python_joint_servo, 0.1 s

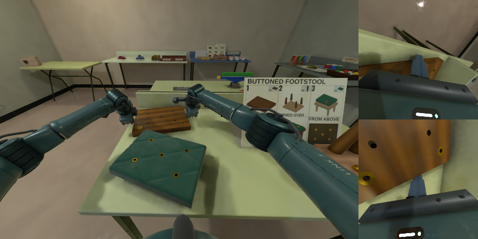R joints 83 2 -79 39 -115 63 -63, 715 -33 824, 50 12 -86, 84 18 51, 0. L joints 71 40 -65 80 -129 78 -41, 647 275 824, 51 9 -86, 84 19 51, 0. Torso joints 258. Base. Camera 118 2 1203, 82 2 -57, 3 -100 0
right.servo_j([1.454, 0.036, -1.383, 0.684, -2.007, 1.103, -1.103])
right.gripper.move(0.000)
left.servo_j([1.239, 0.693, -1.135, 1.393, -2.248, 1.355, -0.719])
left.gripper.move(0.000)
torso.move(0.258)
base.move(0.000, 0.000, 0.000)

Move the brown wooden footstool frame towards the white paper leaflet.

right.servo_j([1.453, 0.009, -1.388, 0.668, -2.012, 1.101, -1.090])
right.gripper.move(0.001)
left.servo_j([1.243, 0.661, -1.144, 1.378, -2.263, 1.363, -0.696])
